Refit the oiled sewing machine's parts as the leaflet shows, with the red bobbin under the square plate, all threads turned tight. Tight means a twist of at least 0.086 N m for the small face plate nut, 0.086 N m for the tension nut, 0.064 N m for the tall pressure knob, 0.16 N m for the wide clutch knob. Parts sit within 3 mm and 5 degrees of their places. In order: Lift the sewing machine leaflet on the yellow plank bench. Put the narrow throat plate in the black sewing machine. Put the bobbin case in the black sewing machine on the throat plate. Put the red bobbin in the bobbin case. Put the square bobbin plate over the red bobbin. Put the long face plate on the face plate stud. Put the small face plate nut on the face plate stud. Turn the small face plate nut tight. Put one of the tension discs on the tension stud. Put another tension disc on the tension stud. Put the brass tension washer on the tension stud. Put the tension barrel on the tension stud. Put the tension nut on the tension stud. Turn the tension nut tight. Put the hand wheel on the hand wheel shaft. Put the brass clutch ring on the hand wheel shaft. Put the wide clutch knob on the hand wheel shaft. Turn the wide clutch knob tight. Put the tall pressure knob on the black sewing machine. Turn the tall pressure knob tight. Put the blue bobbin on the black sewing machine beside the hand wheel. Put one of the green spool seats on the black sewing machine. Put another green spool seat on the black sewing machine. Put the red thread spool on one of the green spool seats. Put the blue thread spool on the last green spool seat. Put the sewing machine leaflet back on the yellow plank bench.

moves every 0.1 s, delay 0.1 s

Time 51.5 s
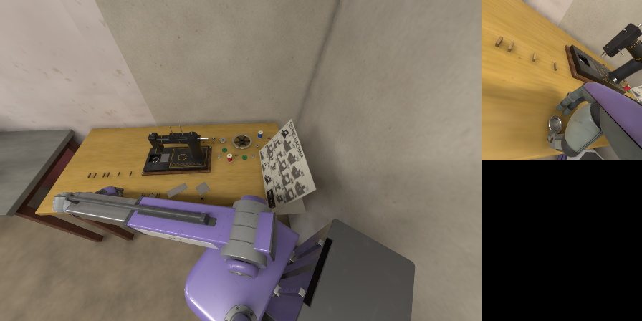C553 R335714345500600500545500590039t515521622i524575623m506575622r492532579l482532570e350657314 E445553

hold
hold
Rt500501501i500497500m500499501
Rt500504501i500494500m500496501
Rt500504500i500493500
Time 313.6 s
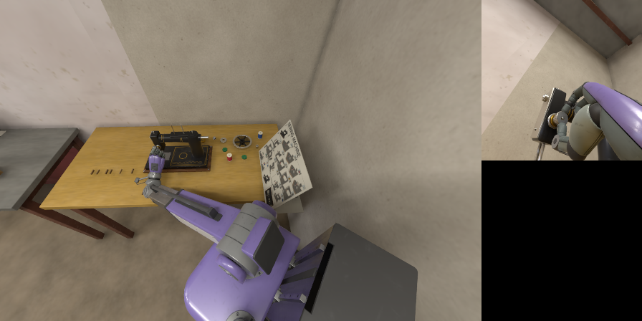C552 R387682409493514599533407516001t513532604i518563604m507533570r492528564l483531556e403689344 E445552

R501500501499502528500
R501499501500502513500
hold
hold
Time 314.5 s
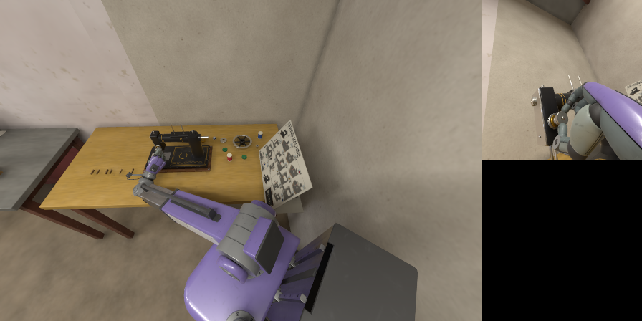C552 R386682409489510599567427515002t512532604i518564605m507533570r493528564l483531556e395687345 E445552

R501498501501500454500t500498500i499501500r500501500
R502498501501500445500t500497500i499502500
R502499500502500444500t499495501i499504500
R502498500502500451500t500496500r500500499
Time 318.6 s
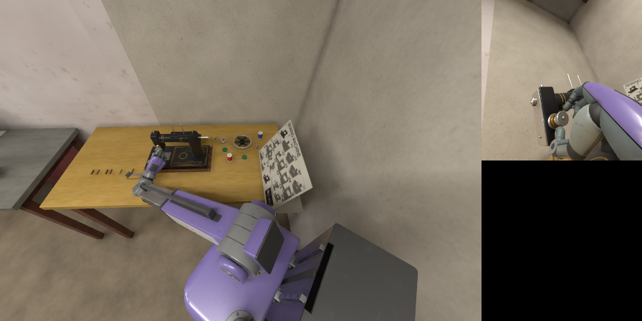C552 R386682410489510599570430515012t515525605i517571605m507533579r492529572l483530563e394687345 E445552

R501499489m500501503r499501503
R501499489m500501502l500501502
hold
hold
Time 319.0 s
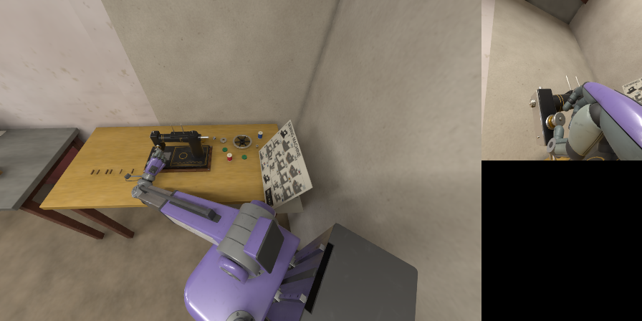C552 R386681406489510599570430515013t517525604i517571605m506535585r491531578l482532569e395687342 E445552

hold
Ri499500501
Rt501496506i499506508
Rt501486514i498518514
Rt499474516i498527511
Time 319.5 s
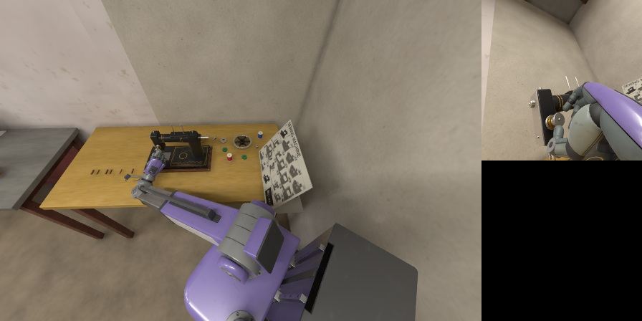C552 R386682406489510599570430515015t517524606i517572608m506536586r491532578l482532570e395687342 E445552

Rt499472511i500522505
hold
Rt501489501i501506499
Rt500495500
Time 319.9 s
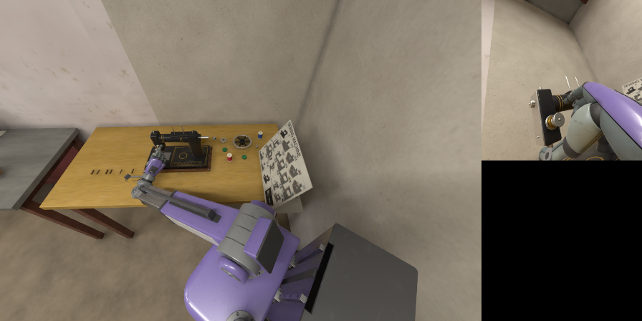C552 R386682406489510599570430515058t517495622i516600619m506536586r491532578l482532570e395687342 E445552

Rt498498499
R502495499498501502500t498503500i500499501
R502485498495503505500t498507500i499495502
R504471497492506509500t499509500i499492502
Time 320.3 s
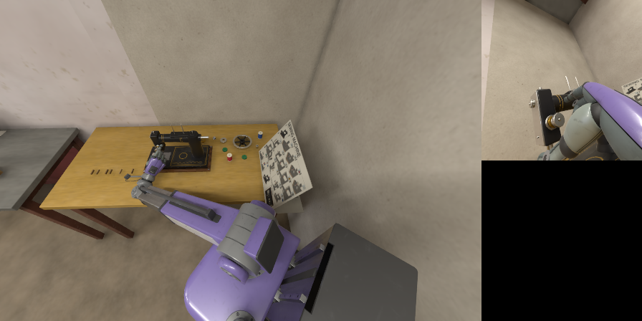C552 R386681406489511599570430515063t516491622i516602619m506536586r491532578l482532570e394686342 E445552

R509455498487510513500t500510500i500491503
R516443502484513515500t500510500i500491502
R524439508481514516500t500511500i500492502
R531441516480514515500t500510500i500492501
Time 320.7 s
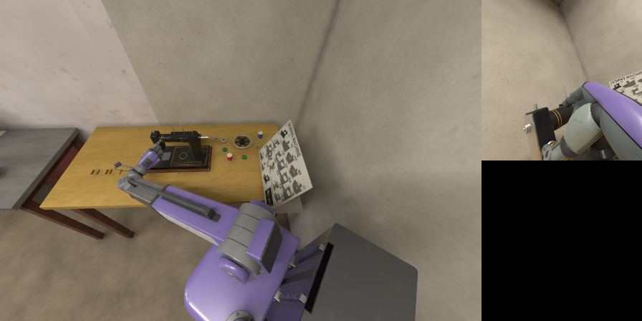C552 R390666406498525597582445516046t515503622i515592622m506536586r491532578l482532570e391663341 E445552

R537448524479513514500t500508500i500491501
R542455533479512513500t500506500i500495501
R546465540479510512500t500504500i500495500
R550476544479508510500t500496500
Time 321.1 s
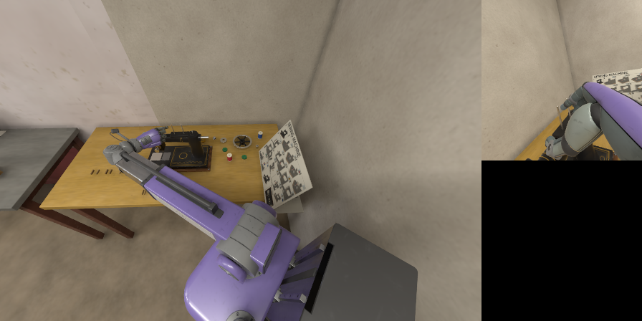C552 R404646414507552585594467512030t515514622i515582623m506536586r491532578l482532570e396630352 E445552

R552487544480505508500t500504499i500488499m500499498r500499497l501500499
R555498541480502507500t500498500i499500500m500500501r500499500l500500501
R557509536481499505500t500502500i500501500
R558519530483497504500t500503499i500498500m500501501
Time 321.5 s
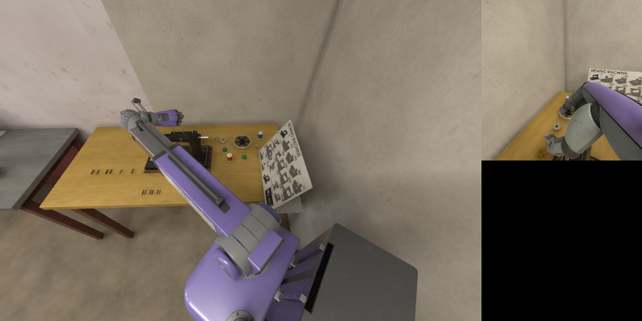C552 R424641430505575566598483512024t515516622i515574623m506535585r491531577l482532569e413612373 E445552

R558528524485495502500t500502500i500501500
R556533519486494500500r500500499
R554537516486493499500
R552539516487492499500
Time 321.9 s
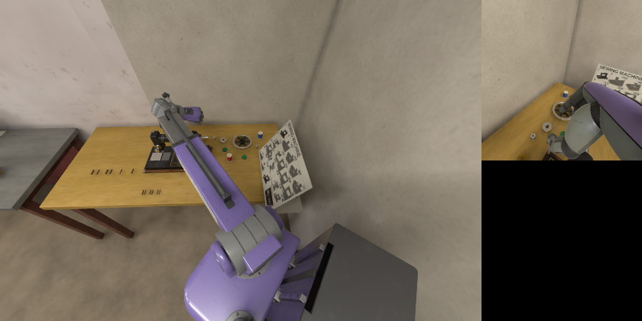C552 R446652440498588548597490521025t515517622i515577623m506536586r491531578l482532570e435613386 E445552

R552541516487491498500
R551540516487491497500
R551541517487491497500
R550541518488492497500
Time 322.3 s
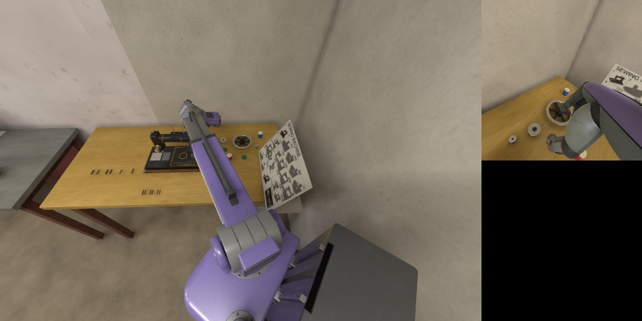C552 R466668445496595531594493534025t515517622i515578623m506536586r491531578l482532570e454623394 E445552

R550542519489492496500
R549541518489492496500
R549542516489491497500
R547542514490492497500
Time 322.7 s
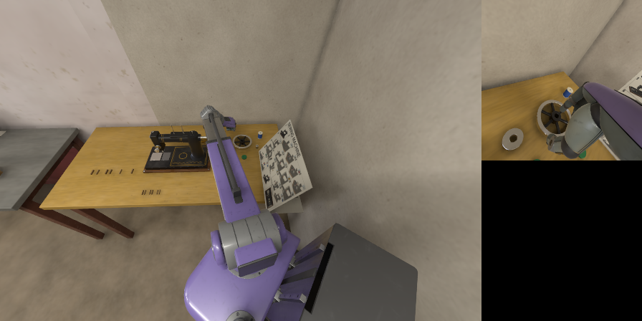C553 R486685452497599514589496546025t515517622i515578623m506536586r491531578l482532570e471634405 E445552

R542541511492493497500
R533537508494495498500
R521531504496497499500
R509523501
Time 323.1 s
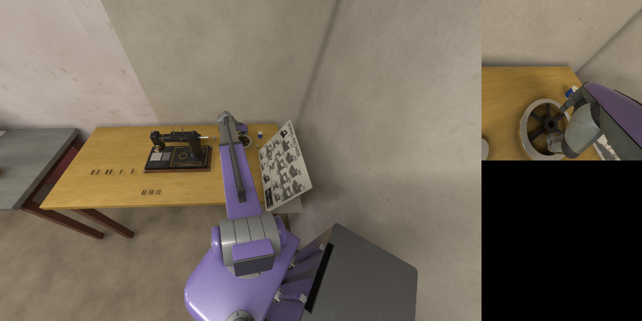C553 R503702456499600502584500555025t515517622i515578623m506536586r491531578l482532570e485647413 E445552

R502511499
hold
hold
hold
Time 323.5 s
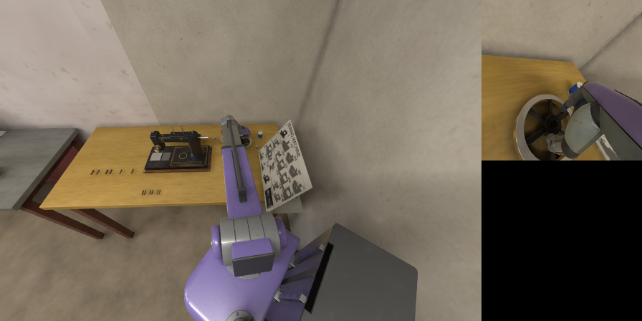C553 R505708456500600500583500555025t515517622i515578623m506536586r491531578l482532570e487652414 E445552

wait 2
R499499499
hold
R499499500
hold
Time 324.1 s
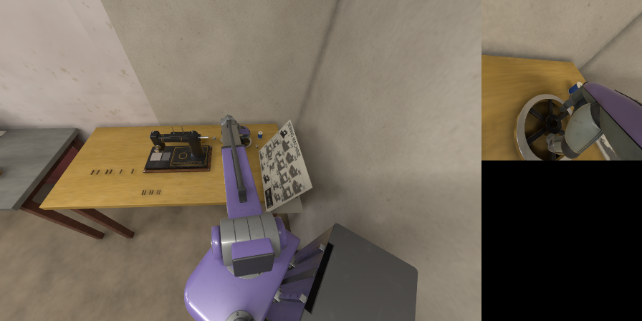C553 R505708456500600500583500555025t515517622i515578623m506536586r491531578l482532570e487652413 E445552

hold
R500499499
R500502499
R500509499500499500500
R500516499
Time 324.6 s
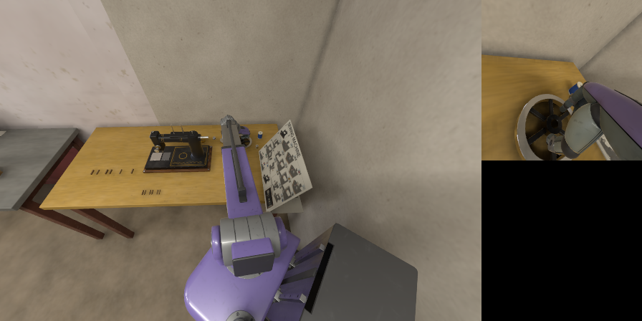C553 R505709456500600500583500555025t515517622i515578623m506536586r491531578l482532570e487652414 E445552

R500517499
R500514499
hold
hold
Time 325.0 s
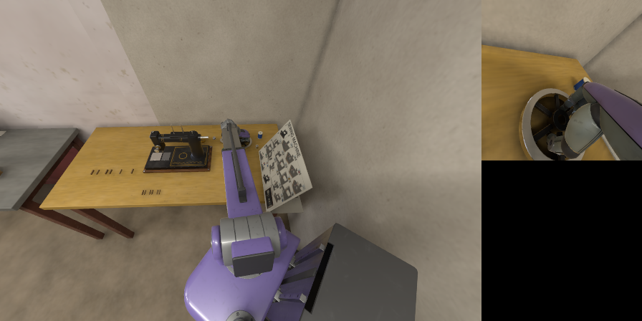C553 R505715456500600500583500556025t515517622i515578623m506536586r491531578l482532570e487657413 E445552

hold
Rt500503500i500497500
Rt500505500i500495500
Ri500495500
Rt500504500i500495500
Rt500504500i500495500
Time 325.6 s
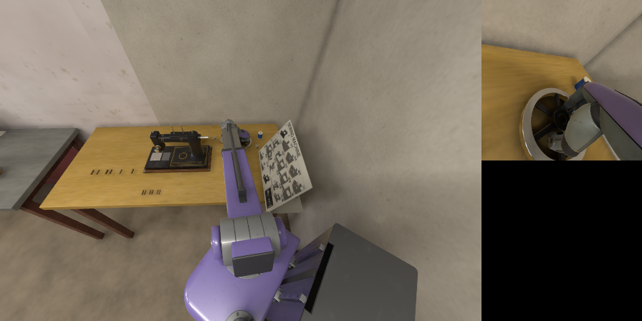C553 R505715456500600500583500556020t515520622i515574623m506536586r491531578l482532570e487658414 E445552

Rt500504500i500495500
Rt500505500i500499500
Rt500505499i500493499
Rt502520494i503476495m500499497r500499497l501500498
Rt503534486i506461487m500498496r500499496l502499496
Rt505540481i508456482m500498496r500499496
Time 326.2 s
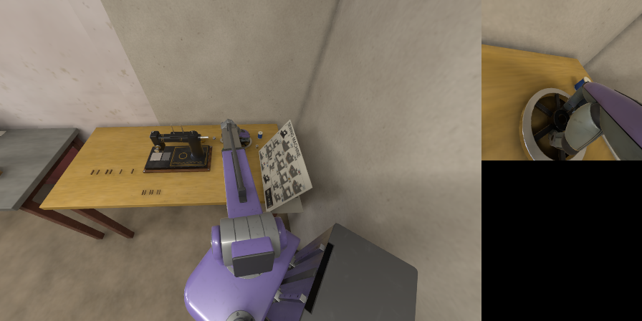C553 R505715456500600500583500556014t515524622i515570623m506536586r491531578l482532570e487658414 E445552

R499497499t505540480m500498496r500499496l502500496
R499495499t505538481i507459483m500498496r500499496l502500496
R500491500t503530487i505467489m500499496r500499496l501499496
R500487500t504534484i506463486m500499496r500499496l501499496
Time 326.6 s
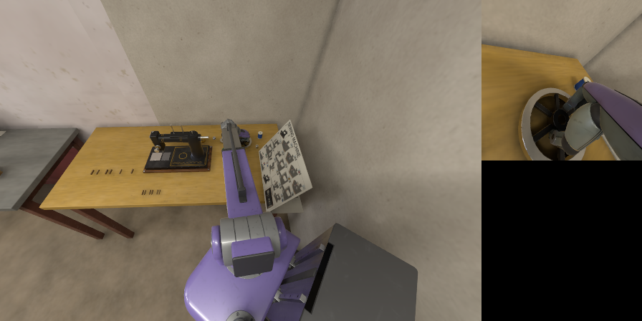C553 R504715456500600500583500556012t515524622i515568623m506534581r491530573l483531564e487657413 E445552

R500484499t505539482i507460484m501499496r500499496l500500496
R500485499t505540480i506458482m501499496r500499496
R501484499m500499496r500499496l500500498
R501487499m500499496r500500496l500501498
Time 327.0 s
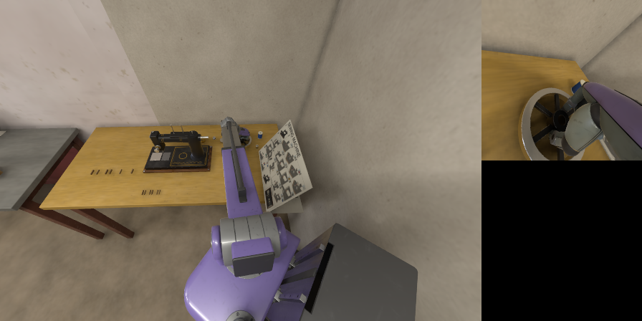C553 R504710456500600500583500556011t515524622i515568623m507532576r492528569l483531559e487654413 E445552

R500491499m500500496
hold
Rt506540480m500501498r500500497
hold
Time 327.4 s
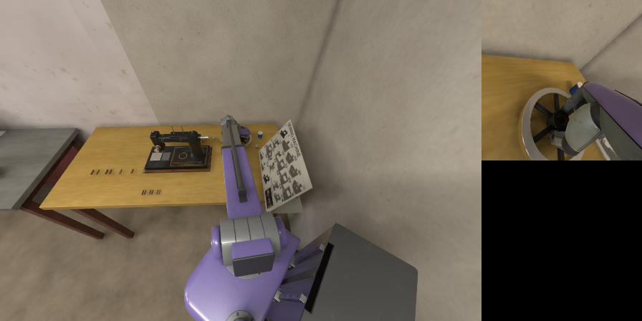C553 R505708456500600500583500556011t515524622i516568623m507532571r492528566l483531556e487652413 E445552

R500496499
R500487498500500501500
R499476496500500503500
R494467488499500514500
